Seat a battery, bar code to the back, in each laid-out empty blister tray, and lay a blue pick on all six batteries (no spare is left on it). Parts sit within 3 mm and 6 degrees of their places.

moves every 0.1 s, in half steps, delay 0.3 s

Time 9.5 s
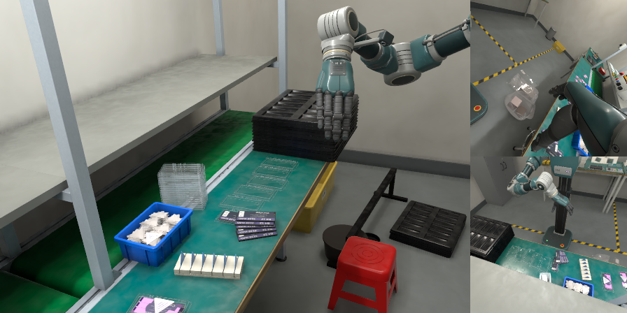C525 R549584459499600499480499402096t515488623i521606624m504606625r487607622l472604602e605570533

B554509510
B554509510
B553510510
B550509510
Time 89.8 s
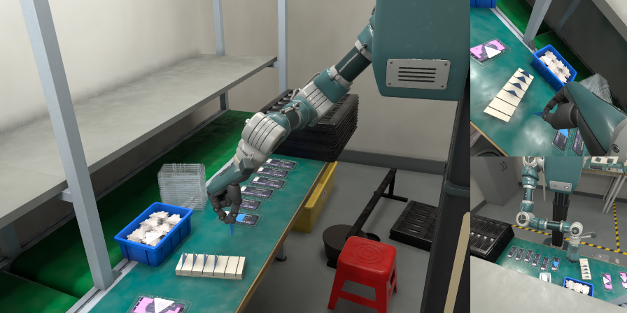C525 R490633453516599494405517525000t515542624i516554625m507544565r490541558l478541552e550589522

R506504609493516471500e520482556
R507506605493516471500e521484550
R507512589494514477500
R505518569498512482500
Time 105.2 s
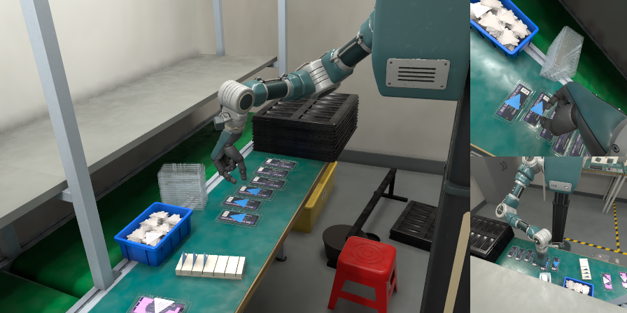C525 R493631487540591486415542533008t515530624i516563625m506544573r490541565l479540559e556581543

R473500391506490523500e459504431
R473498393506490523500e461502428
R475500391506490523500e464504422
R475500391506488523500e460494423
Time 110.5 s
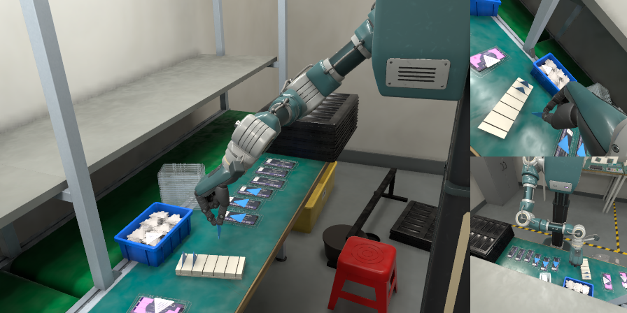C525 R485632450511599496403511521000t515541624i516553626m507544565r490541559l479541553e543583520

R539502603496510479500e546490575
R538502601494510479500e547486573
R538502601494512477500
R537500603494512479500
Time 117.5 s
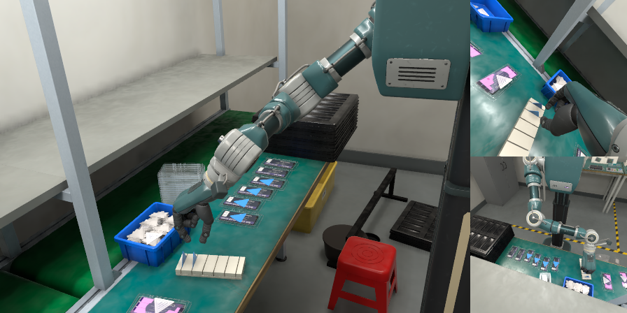C525 R471634429501600500401501516007t515531624i515564626m506543574r490540566l479539560e535579498

R502500500
hold
hold
R502500500
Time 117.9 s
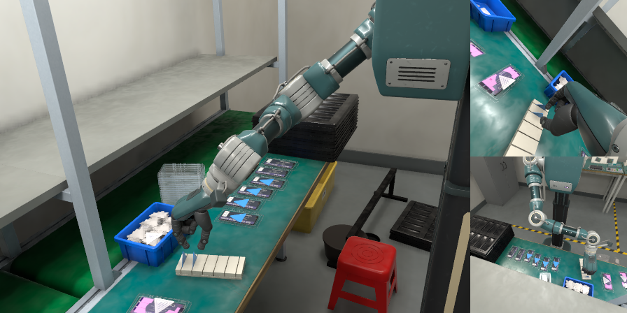C525 R471636428500600500401500516007t515531624i515564626m506543574r490540566l479539560e535580497

hold
hold
R502500502
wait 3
R502516498t500502500i500497500
R502530498498500498500t501503499i501495499
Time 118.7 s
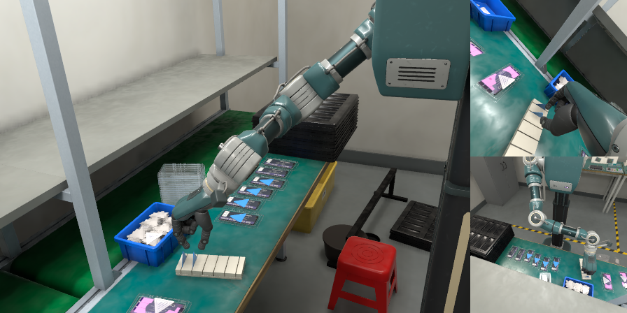C525 R471636429500600500401500516007t515531624i515564626m506543574r490540566l479539560e536580497

R502530498t500501500i500497500
R502516500t500502500i500497499
R502506500t500505499i501494498m500500497r500500497l500500498
Rt500499500i500499500m500501500r499500500l500500499
Rt500498501i500503501m500500501r500500501l500500501
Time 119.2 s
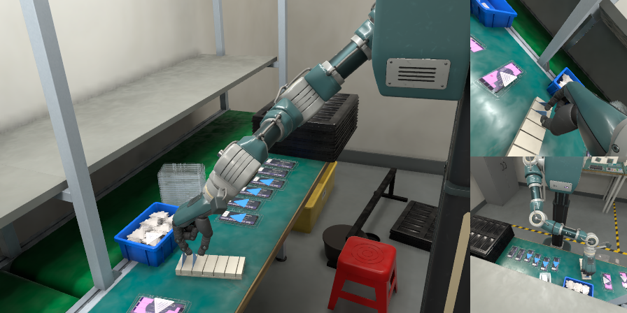C525 R471641428501600500401501516004t515533624i516560625m506543574r490540566l479539560e537581496

Ri499504501l500500501
Rt500501500i500499500
Rt500506500i500496500
R500500500
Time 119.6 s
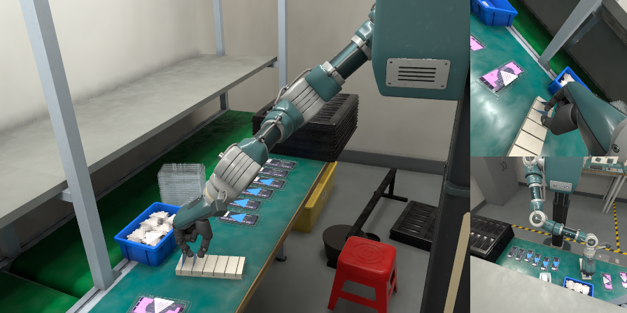C525 R471642428501600500401501516003t515533624i516559625m506543574r490540566l479539559e537582496

Rt500505500i501496500
Rt500505500i501496500
R502498500t500505500i501496500
Rt500501499i500498499
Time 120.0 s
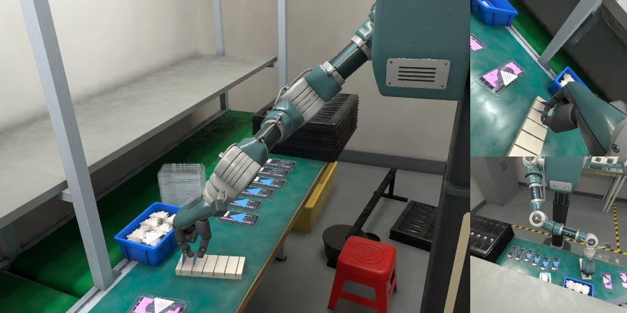C525 R470642428501600500401501516000t515538624i516556625m506543574r490540566l479539560e537582496

Rt500504498i500495498m500500498r500500498l500500499
R500500500t501506497i501493497m500500497r500500497l501500497
Rm500500497
Rt500506498m500500497r500500497l501500497
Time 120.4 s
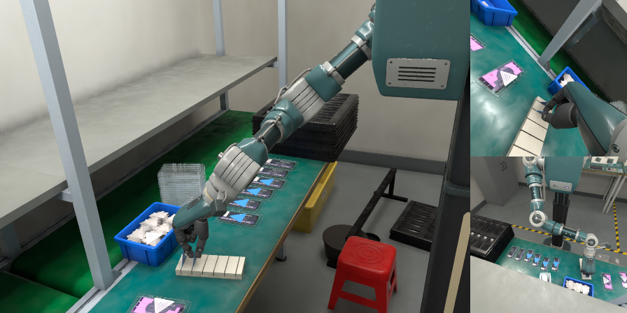C525 R470642428501600500401501516000t515540624i517554626m506543574r490540566l479539559e537582496

Rm500500497r500500497
R502498500m501500497r500500497l500500498
R502496500m501500497r500500497l500500498
R502494500
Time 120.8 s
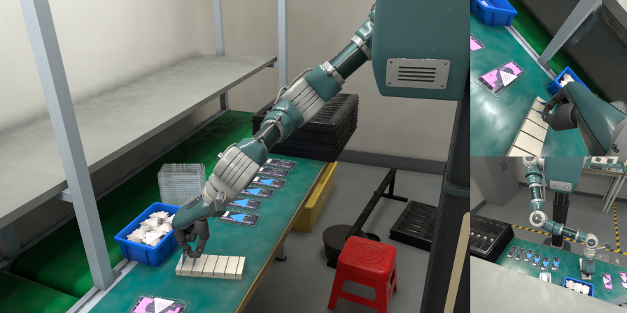C525 R470642428501600500401501516000t515541624i517553625m506543570r491540562l479539556e537581496

R502484500m500500497r499501498l500501498
R504474502e491490509
R510466517e491490529
R518464538m500501499r500502499l500501499
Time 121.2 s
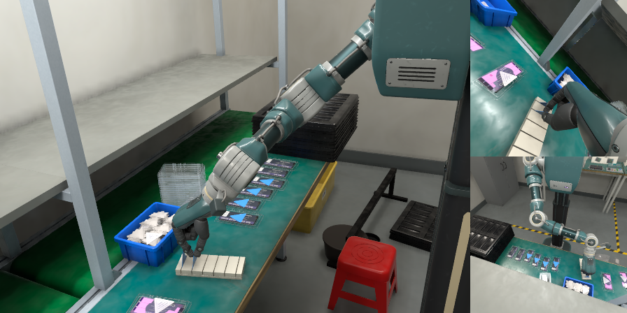C525 R470641428501600500401501516000t515541624i517553625m507543567r491540559l479539554e537581496

R529470569498504496500
R540478593497506490500
R545488607498508486500e528502599
R547494608496510481500e532498598
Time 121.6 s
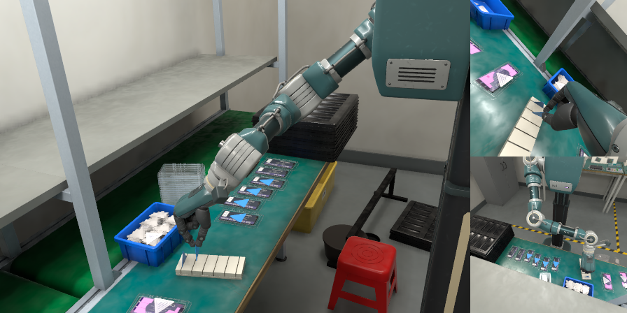C525 R472634433501600500401501516000t515541624i517553625m507544565r490542557l478541552e536580506

R545498607496510481500e536496594
R545500607496510481500e545496591
R543500607496510481500e549492588
R545500607496510479500e552488582
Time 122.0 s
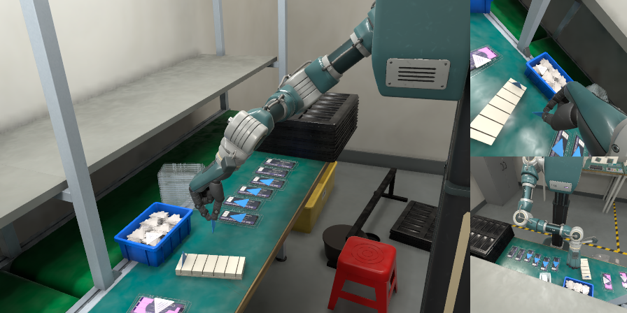C525 R482632455511599496403512522000t515541624i517553625m507544564r490542557l478541552e543581526

R545500607496510481500e554484580
R545500605496510481500
R545502605494510481500
R543502605494510481500
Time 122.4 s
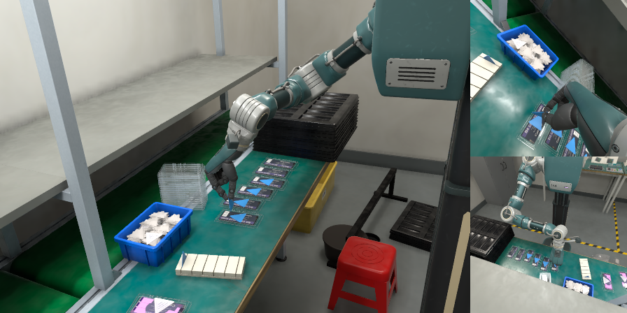C525 R491632477524597492407525528000t515541624i517553625m507544564r490542557l478541552e554579543

R543502607496510481500
R545500605496510481500e558466558
R545502605496510481500
R545502605496510481500
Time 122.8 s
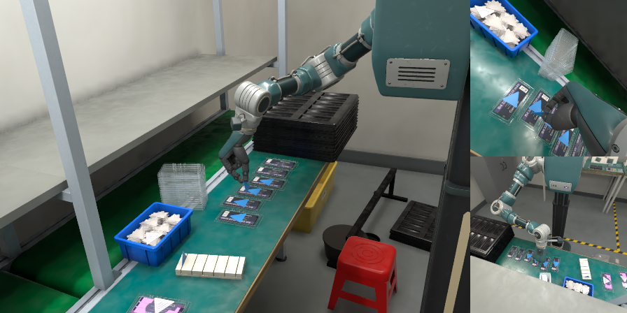C525 R500632499535593486413537533000t515541624i517553625m507544564r490542557l478541552e567575557

R545508605496510481500
R543514603496510481500
R537522588496508485500
R527526565497506488500
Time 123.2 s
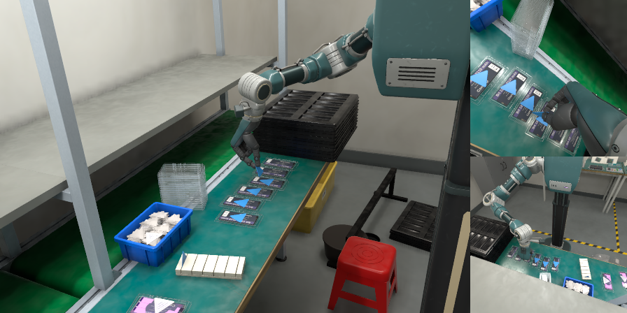C525 R510632521545587480422549538000t515541624i517553625m507545564r490542557l478541552e579568567

R516526538499504492500t502506498
R508524519
R505518507500502498500
hold
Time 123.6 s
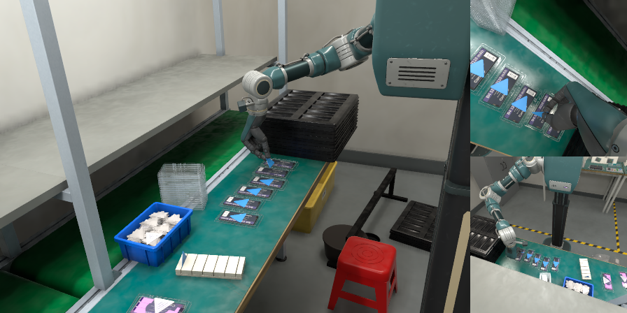C525 R517637538552581475429558540000t515541624i517553625m507545564r490542557l478541552e585566569

R500502498
hold
hold
hold
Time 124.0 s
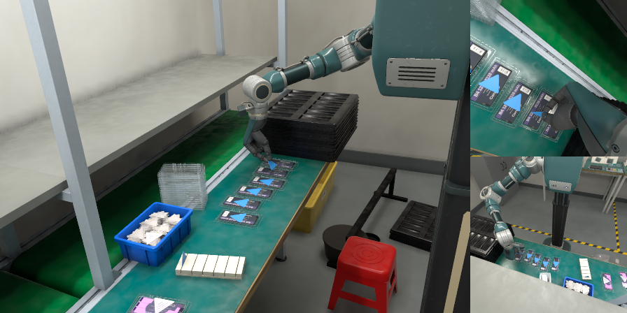C525 R518640539553581474430559541000t516541624i517553625m507545564r490542557l478541552e585567569

hold
hold
R500498496
hold
R500498496
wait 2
R502510496500500498500
R502522496500500496500
R502522496e490502497
R500512498e494498499
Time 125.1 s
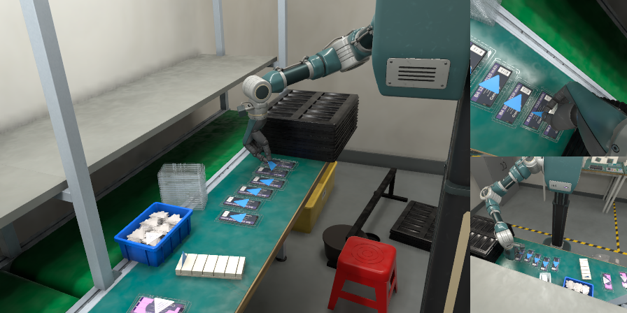C525 R517640539554581475431559541000t516541624i517553625m507545564r490542557l478541552e585567569

R502502500500500500500
hold
hold
R500500496
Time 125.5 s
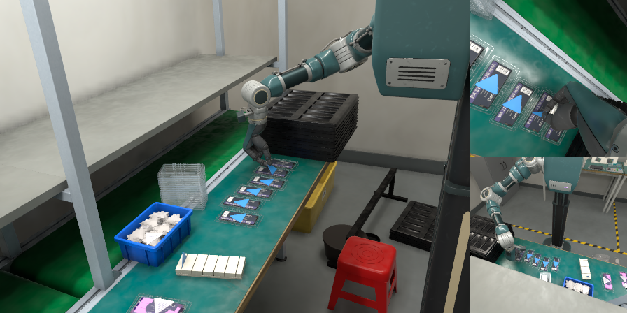C525 R518644539555580475432560541000t516541624i517553625m507545564r490542557l478541552e584568568

hold
hold
R500502498
hold
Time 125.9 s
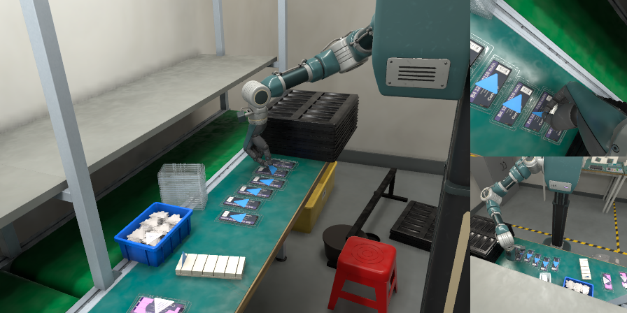C525 R518644539555580474432560541000t516541624i517553625m507545564r490542557l478541552e584568568

hold
hold
Rt500504499i500496499
R500498498500498500500t500501500i500499500
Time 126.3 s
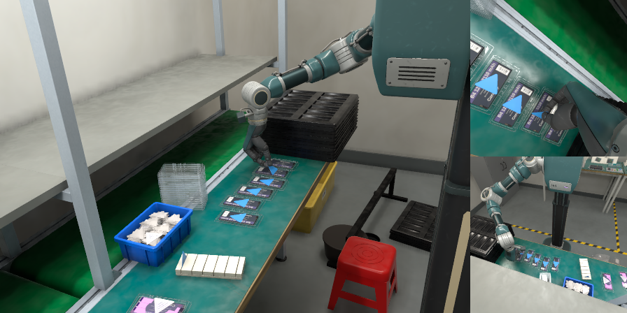C525 R518644539555580474432560541000t516541624i517553625m507545564r490542557l478541552e583568568

Rt500499500i500501500
Rt500499500
Rt500498500i500502500
R500500498500498500500t501498500i500502500
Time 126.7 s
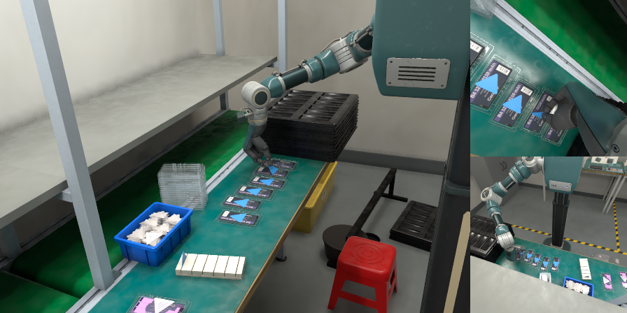C525 R518644539555579475431561540000t515540624i516554625m507545564r490542557l478541552e583568568

Rt500494500i499506500m500500502r500499501l500500501
R498498500t500493500i499507500m500498504r500500502
R492492503m500498504r500498506l501498505
R485484504t500496500m500498504
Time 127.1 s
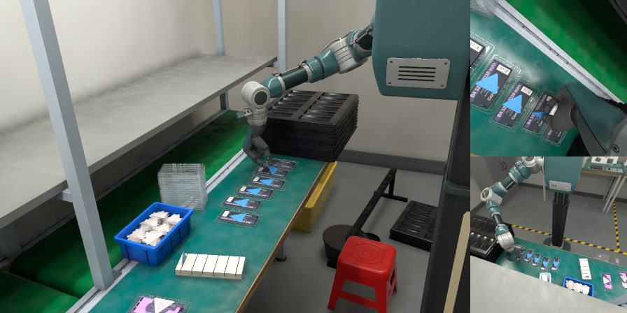C525 R518644539556579475431561539000t516537624i516557625m507545565r490542557l478541552e583568568

R485458504m500499503r500500504l500500503
R488434497502498502500r500500502l500500503
R480436462503496506500i500501500m499500502r500500502l500500502
R470456422503494512500
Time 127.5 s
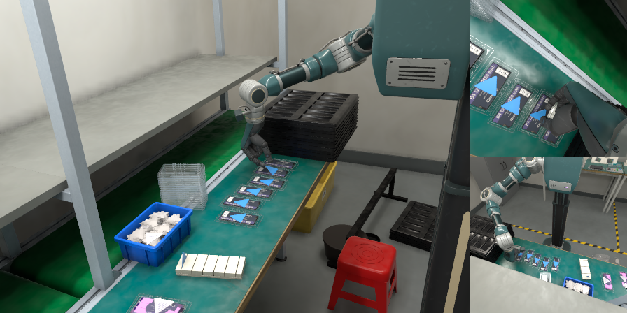C525 R515640540556579475431561539006t515531624i516562625m507542570r490540563l479539557e582567568

R463476397504492515500m500501502r500500501l500500501
R463486393504490517500r500500501
R465494390504490517500e449522466
R467498390504492517500m500501501e448522462
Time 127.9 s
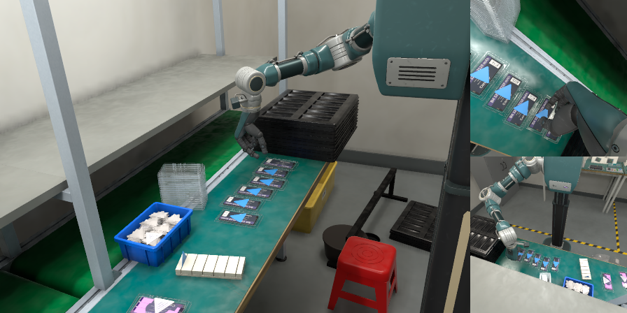C525 R509631528550584479425554538007t515531624i516563625m506542572r490540565l478539559e577567567

R465498392504492517500
R465498392504492517500
R463498392504492517500
R463498392504492519500
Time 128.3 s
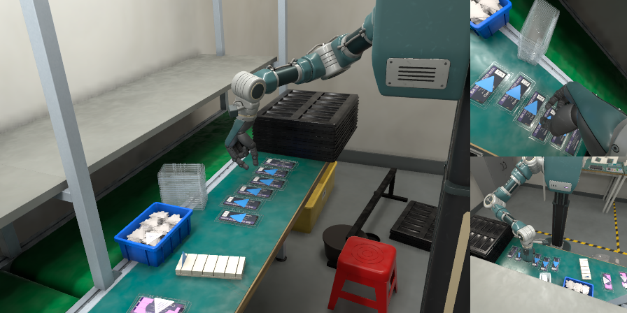C525 R502630507541590485417544535008t515531624i516563625m507543574r490540566l478539559e566572559

R459498393504492519500e442516436
R459500395504492517500e441512431
R455498397504490517500e443510428
R452498398504490517500e448508424
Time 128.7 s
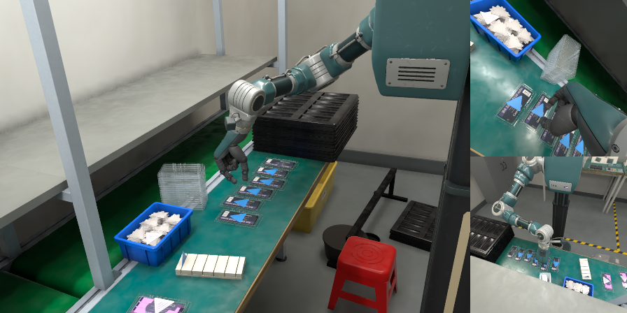C525 R493630485531594489411533531008t515531624i516563625m507543574r490540566l478539559e555577546

R450498400504492519500e450504420
R448500400504492519500e453502417
R450500398504492519500e457498413
R450500400504492519500
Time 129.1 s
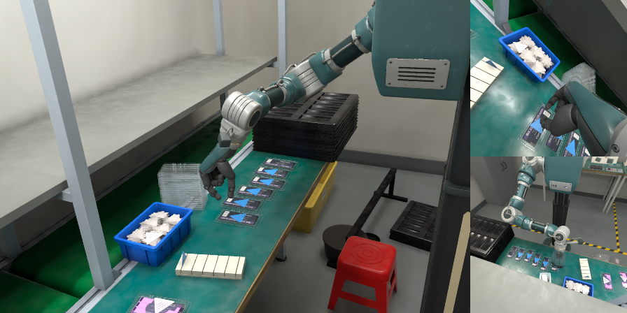C525 R483630465521598494406522526008t515531624i516563625m507543574r490540566l478539559e543578530

R450504400504492519500
R454510403504492517500
R463514416504492515500
R471518433503494512500e487492434
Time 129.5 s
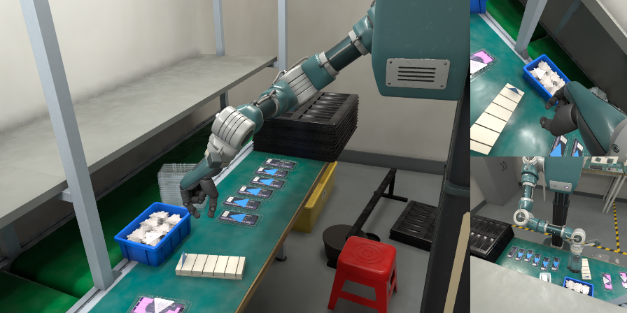C525 R472631445509600498403509520008t515531624i516563625m507543574r490540566l478539559e535577512

R482520458501496508500
R490518477
R497514492500500502500
R500508498
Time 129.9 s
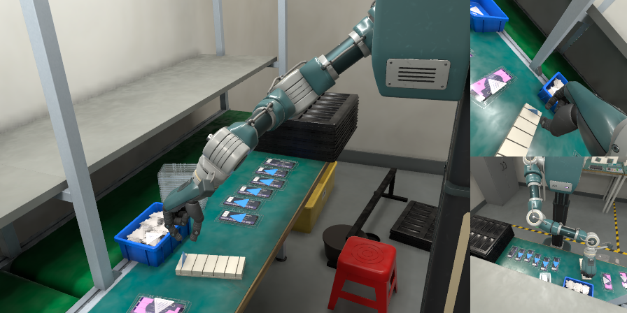C525 R465634430501600500401501516008t515531624i516563625m507543574r490540566l478539559e532576497

hold
hold
hold
hold
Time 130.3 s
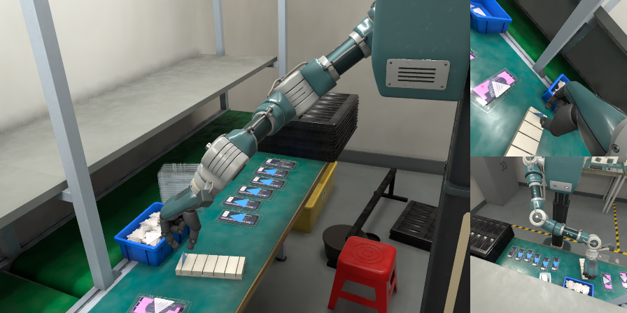C525 R464636429500600500401500516008t515531624i516563625m507543574r490540566l478539559e533577496

hold
hold
R504500500
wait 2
R502498500
hold
R502506500
R502522500500500498500t500504499i500495499m500500499r500500499l501500499
R502530500t500501500i500498500m500500501r499500500l501500500
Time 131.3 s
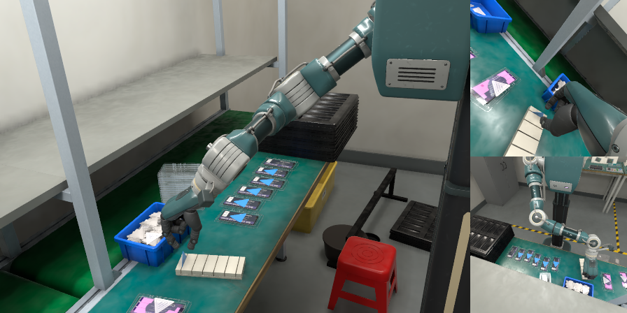C525 R465636429500600500401500516008t515531624i516563625m507543574r490540566l478539559e533577496

R500522500t500501500i500499500m500500501r499500500
R500510500t500505499i500496499m500500498r500500498l500500499
R502504500t500499500i499500500m499500500r501500500l500500501
Rt500502499i500497499m500500499l500500499
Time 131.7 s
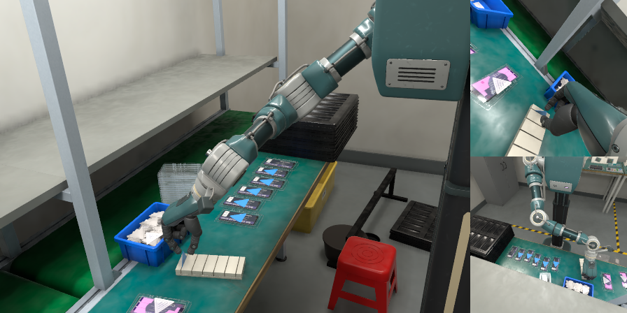C525 R465641429501600500401501516005t515532624i516561625m507543574r490540566l479539559e534578494

Rt500498501i500502501m500500502l500500501
Rt500501500i500499500m500500501
Rt500501501i500498501
R500498500t500503501i500496501
R498498502i501496500
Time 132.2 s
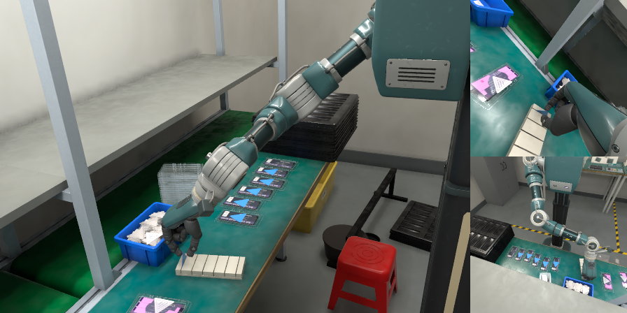C525 R465642429501600500401501516003t515533624i516560625m506543574r491540566l479539559e534578494

Rt500504500i501494500
R500500500t500505500i501494500
R500500500t499505500
Ri500498500
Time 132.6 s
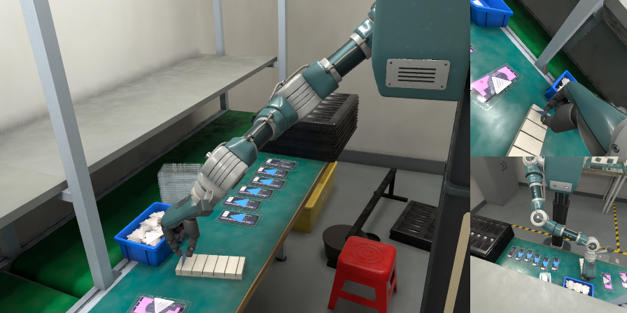C525 R464641430501600500401501516000t515537625i516555626m506543574r491540566l479539560e534578494

Rt500504498i500495498m500500499l500500499
R502498500t501506497i501491497m500500497r499500497l500500497
R502496500t501507497l501500497
R502488500t501509497i501495498m500500497r500500497
